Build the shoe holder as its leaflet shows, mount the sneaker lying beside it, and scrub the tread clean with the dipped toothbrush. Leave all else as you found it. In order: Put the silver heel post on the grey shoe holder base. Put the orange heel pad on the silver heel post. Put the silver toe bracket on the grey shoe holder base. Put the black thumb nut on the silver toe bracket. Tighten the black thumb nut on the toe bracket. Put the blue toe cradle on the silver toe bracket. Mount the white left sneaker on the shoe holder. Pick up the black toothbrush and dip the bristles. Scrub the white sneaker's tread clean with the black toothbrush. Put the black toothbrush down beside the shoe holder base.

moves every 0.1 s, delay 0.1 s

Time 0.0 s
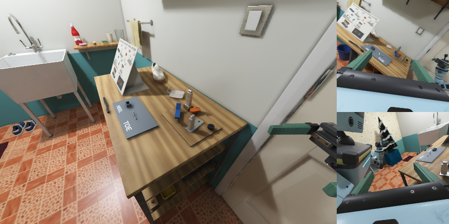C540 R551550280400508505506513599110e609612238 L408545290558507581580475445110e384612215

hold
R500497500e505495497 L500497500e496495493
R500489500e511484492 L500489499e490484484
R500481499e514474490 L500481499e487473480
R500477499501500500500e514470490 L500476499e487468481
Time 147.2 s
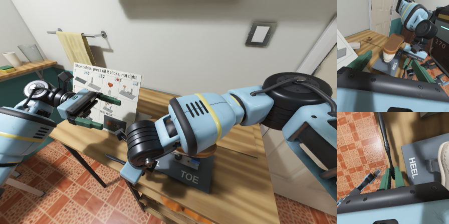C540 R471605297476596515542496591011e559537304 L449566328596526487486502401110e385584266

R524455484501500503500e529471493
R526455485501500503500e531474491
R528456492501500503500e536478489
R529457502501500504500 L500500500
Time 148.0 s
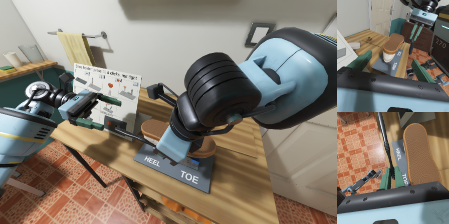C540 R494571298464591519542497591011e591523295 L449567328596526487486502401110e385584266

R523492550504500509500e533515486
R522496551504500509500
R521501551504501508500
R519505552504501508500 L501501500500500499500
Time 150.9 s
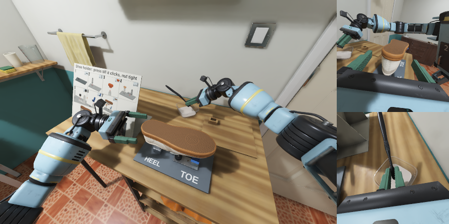C540 R522604390429563532541500591011e585564299 L474582327599501487486502401110e400602263

R500516501 L518501498
R500515501 L515500498
R501514500 L508500499
R500512499
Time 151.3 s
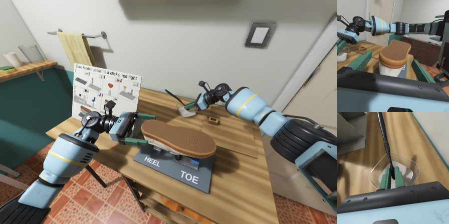C540 R522610390429563532542500591011e583567299 L482583326599502487487502401110e403603263

R500507500
L500500500
hold
R500501500 L500500500500500500460
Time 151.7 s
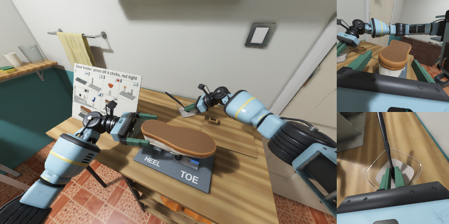C540 R522613390429563532541500591011e582568299 L483583326599502487487502401110e403603263

L500500500500500500460
L500500500500500500460
L500500500500500500460
L500500500500500500460
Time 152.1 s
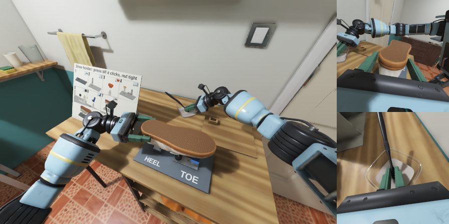C540 R522613390429563532542500591011e582568298 L483583326599502487487502401077e403603263

L500500500500500500490
L500500500500500500490
L500500500500500500490
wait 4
R500493500
R500484500
R500473500
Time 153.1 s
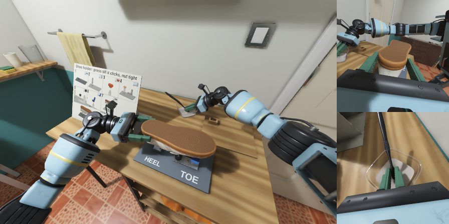C540 R522613389430563532542500591011e582568298 L483583326599502487487502401076e403604263

R499468499
R499466497499502500500
R499467494498504499500
R499469488496509499500e524476495
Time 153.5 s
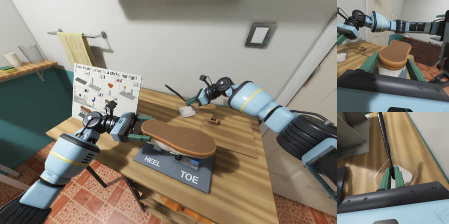C540 R522600389430564533543501590011e587562299 L483583326599502487487502401076e403604263

R499473481494513498500e528473492
R499476477493516498500
R498479477492517498500
R499480477492517498500
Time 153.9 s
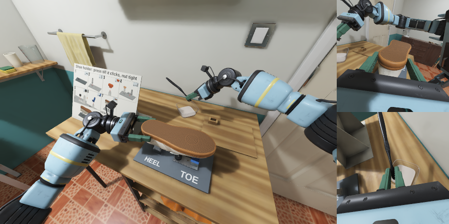C540 R521588382439568540559505581011e597551295 L482583326599502487487502401076e403604263

R499480477492516498500
R497481476492516498500
R495482476492517497500
R492483476492517497500
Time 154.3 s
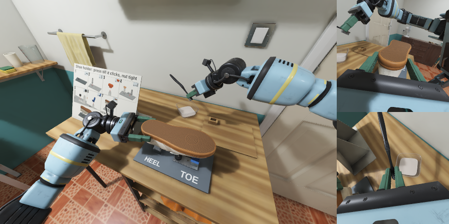C540 R521579372452575546577511563011e602540293 L483583326599502487487502401076e403604263

R489484475492517497500
R486486475493517497500
R484488475493517497500
R481490474492516498500
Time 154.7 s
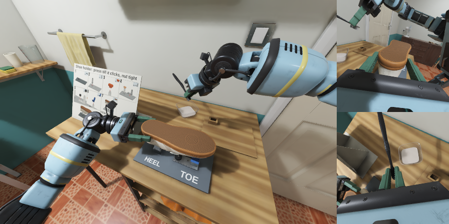C540 R517572362468582548591512540011e599531293 L483583326599502487487502401076e403604263

R478490473492516498500
R476491473492517497500e469478506
R474491473492517497500
R474491472493517497500
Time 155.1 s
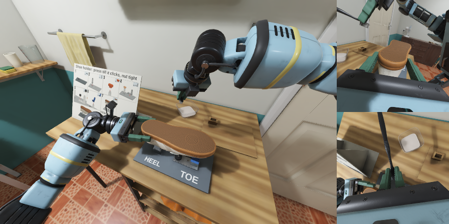C540 R508568350483588545598511515011e588523296 L483583326599502487487502401076e403604263

R474492472493517497500
R474492473493516498500
R474493472492516498500
R476497470493516498500
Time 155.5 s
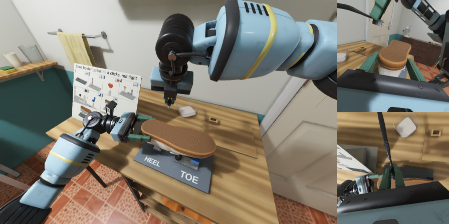C540 R496564338498593538599507488011e573516297 L483583326599502487487502401076e403604263

R479502469494514497500
R485506474495510498500
R492507482497506499500
R497505491
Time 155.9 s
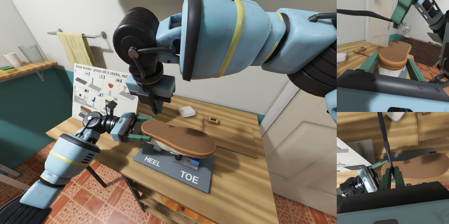C540 R488564326508595529595502468011e560513297 L483583326599502487487502401076e403604263

R499502497499501500500
hold
hold
R496505505
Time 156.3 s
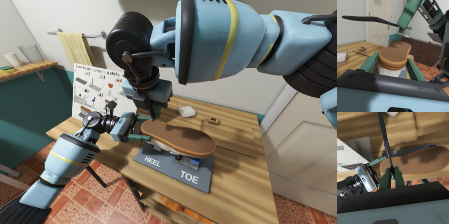C540 R487565323509596527594501465011e558513297 L483583326599502487487502401076e403604263

R491510510501501500500
R487514514501502500500
R485516516
R487516513500501501500
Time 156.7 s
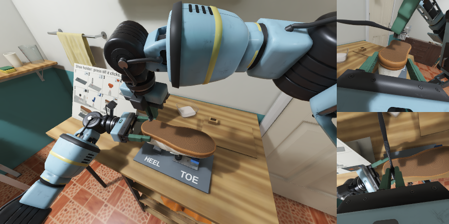C540 R483569327510596528593501464011e554516298 L483583326599502487487502401076e403604263

R491513509
R495507505501501500500
hold
R500500500500500500500
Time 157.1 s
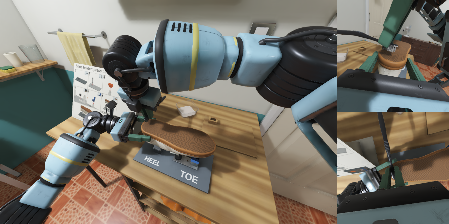C540 R479575331509596528593502462011e549520299 L483583326599502487487502401076e403604263

hold
hold
hold
R500501500
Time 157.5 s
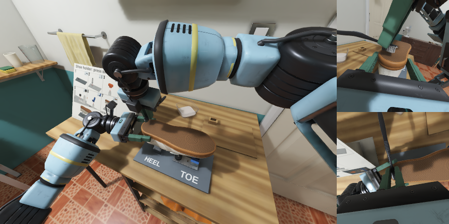C540 R479575331509596528593502462011e549520299 L483583326599502487487502401076e403604263

R500503500
R500504500
R500504499
R500504499
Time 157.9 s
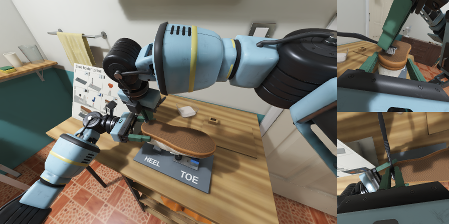C540 R479576331509596528593502462011e549520299 L483583326599502487487502401076e403604263

R500504500
R500504501
R500504500
R500504500
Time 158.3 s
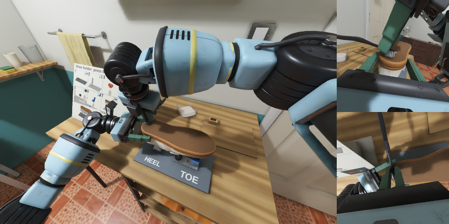C540 R479577331509596528593502462011e549521299 L483583326599502487487502401076e403604263

R500504500
R500500500
hold
hold
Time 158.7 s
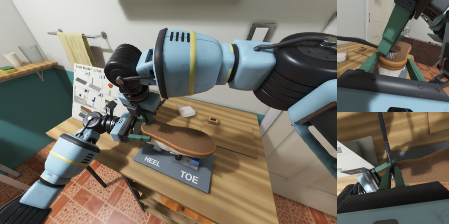C540 R479578331509596528593502462011e549521300 L483583326599502487487502401076e403604263

hold
hold
hold
R498501494
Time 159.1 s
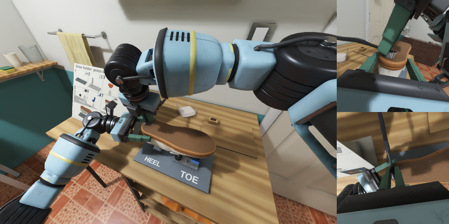C540 R479578331509596528593502462011e549521300 L483583326599502487487502401076e403604263

R495502488
R493503484
R493503484
R495503489
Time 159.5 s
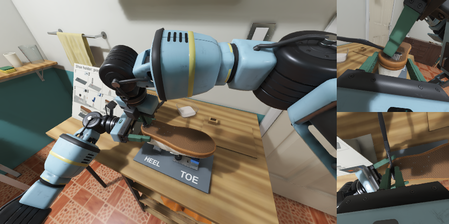C540 R477578328510595529593502462011e548521299 L482583326599502487487503401076e403604263

R498503494
hold
hold
R502502503497500501500
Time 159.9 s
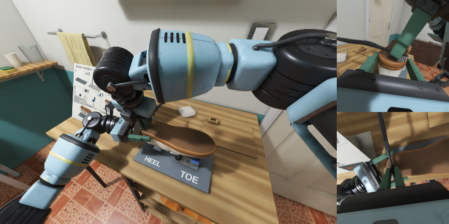C540 R476578325510595529593502462011e548520299 L482583326599502487487503401076e403604263

R504502508495500502500
R507502514
R508502517
R508503517
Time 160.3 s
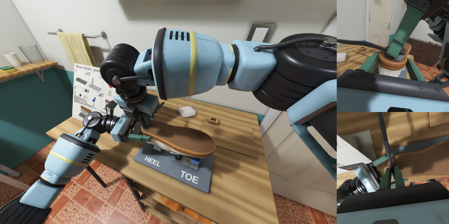C540 R478578328508597524593502462011e550522300 L483583326599502487487502401076e403604263

R507503514
R505502509
hold
hold
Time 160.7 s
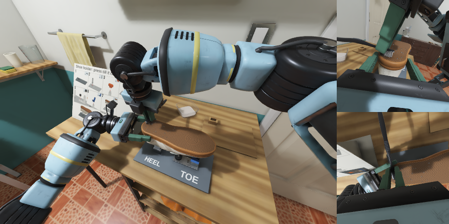C540 R480578333508597524593502462011e551523300 L483583326599502487487501401076e403603263

hold
R499502497
R496502491501500499500
R493502485
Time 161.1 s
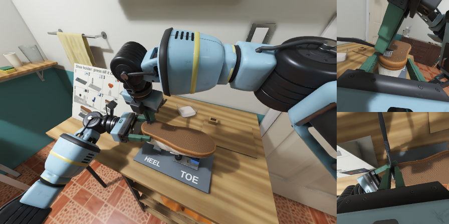C540 R480578333508597525593502462011e551522300 L483583326599502487487502401076e403604263

R492502481
R493502482
R494502486
R498502496
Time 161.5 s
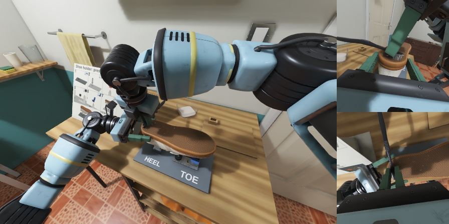C540 R478578327509596526593502462012e549521300 L482583326599502487487502401076e403604263

R502502505
R506501513
R508502517
R508502517
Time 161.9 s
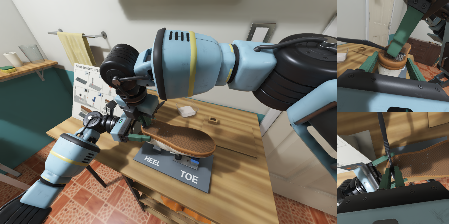C540 R478578328508597525593501463011e550522300 L483583326599502487487502401076e403604263

R507502514501500500500
R503502504
R498502495
R494501487
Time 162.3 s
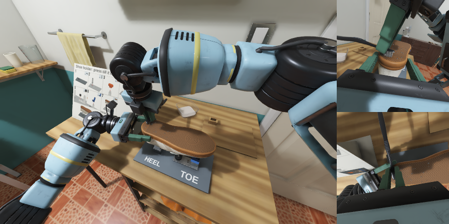C540 R480578332508596525593502462012e551522300 L483583326599502487487502401076e403603263

R492502481
R492502482
R494501486
R499502496
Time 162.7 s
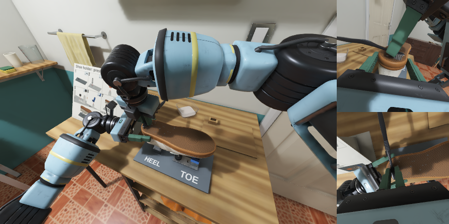C540 R478578326508596526593502463012e550522300 L482583326599502487487502401076e403604263

R503502507
R507501515
R508502518
R508502518
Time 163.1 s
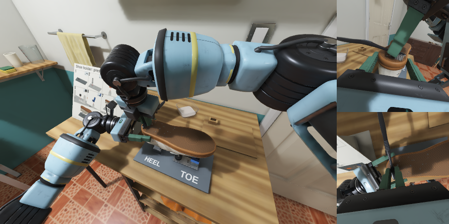C540 R478578327508596525593502463012e550522300 L483583326599502487487502401076e403604263

R507501514
R503501504
R497501493
R493501485
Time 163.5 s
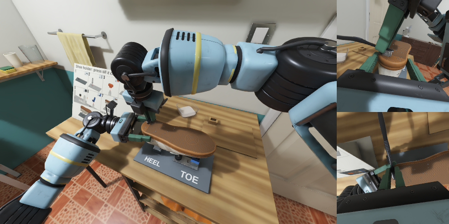C540 R481578332508596525593502462012e552523300 L483583326599502487487502401076e403604263

R492502482
R492502483
R494502486
R498502496
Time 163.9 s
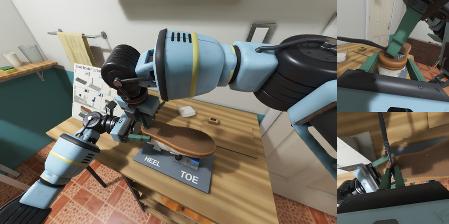C540 R478578326508596526593502463012e550522300 L482583326599502487487502401076e403604263

R503502507
R507501516e504498500
R509502519e504500501
R509502518
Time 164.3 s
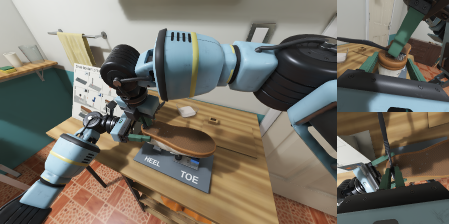C540 R478578327508596525593502463012e550521300 L483583326599502487487502401076e403604263

R507502514
R502502504
R497501493
R493501484
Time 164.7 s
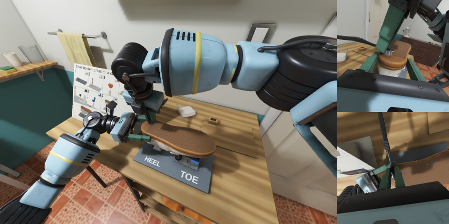C540 R481578332508596525593502462012e552522300 L483583326599502487487502401076e403604263

R491502480
R492502481
R494501486
R498501497
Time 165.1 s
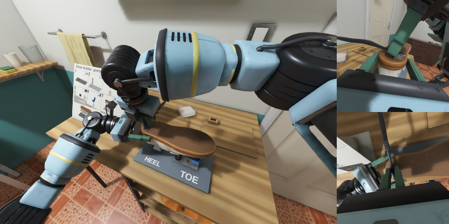C540 R478578326509596526593502463012e550521300 L482583326599502487487502401076e403604263

R503501508
R508501516
R509502520
R509502519
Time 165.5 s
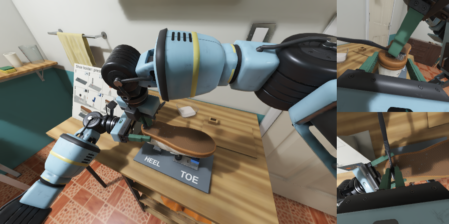C540 R479578327508596525593502463011e551522300 L483583326599502487487502401076e403604263

R507502515
R502501504
R497501493
R493501484
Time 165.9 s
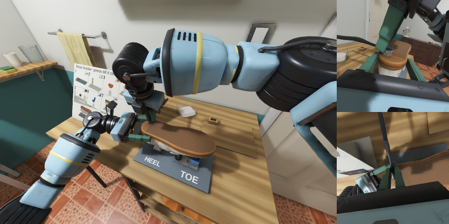C540 R481578332508596525593502462011e552522300 L483583326599502487487502401076e403604263

R491501479
R492501481
R494501485
R499502496
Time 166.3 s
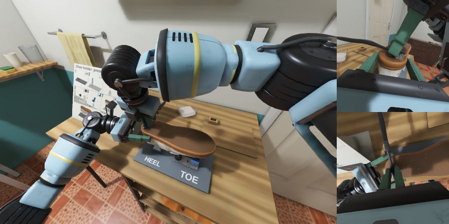C540 R478578325508596526593502463011e550521300 L483583326599502487487502401076e403604263

R505502508
R510501517
R512502521
R512502520
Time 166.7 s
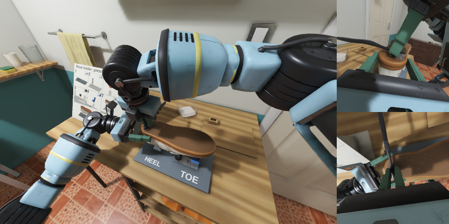C540 R480578327508596525593502463011e552522300 L483583326599502487487502401076e403604263

R510502516
R504502504
R497502491
R493502481
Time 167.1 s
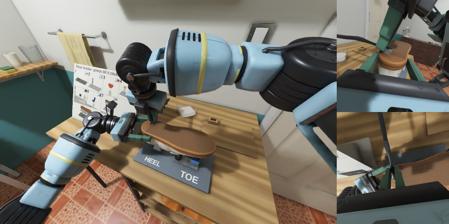C540 R483578332508596525593502462011e554523300 L483583326599502487487502401076e403604263

R491502477
R491502478
R493502481e494495498
R495502488
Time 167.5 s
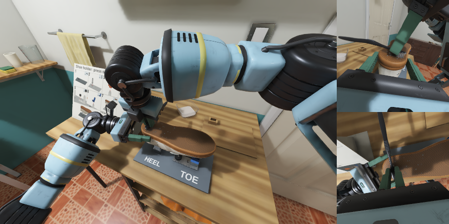C540 R480578324508596526593502462011e552521300 L482583326599502487487502401076e403604263

hold
hold
hold
R502501504499500501500
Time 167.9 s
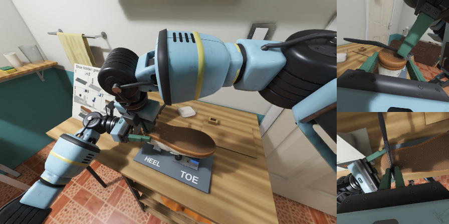C540 R479578321509596526593502463011e551520300 L482583326599502487487503401076e403604263

R505501509498500501500
R508501516
R509501518
R509502519
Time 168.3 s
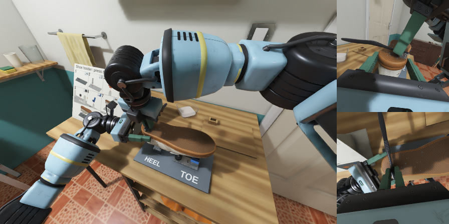C540 R480578324508597524593502463011e553521300 L483583326599502487487502401076e403604263

R509502518
R508502516
R507502514
R505502509
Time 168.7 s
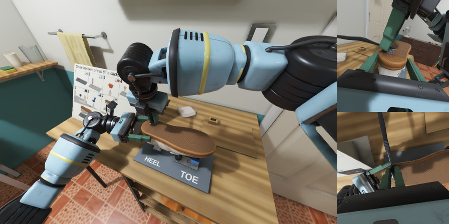C540 R484578331508597524593502463011e555522301 L483583326599502487487502401076e403604263

hold
hold
R500502501500500500500
R500502500
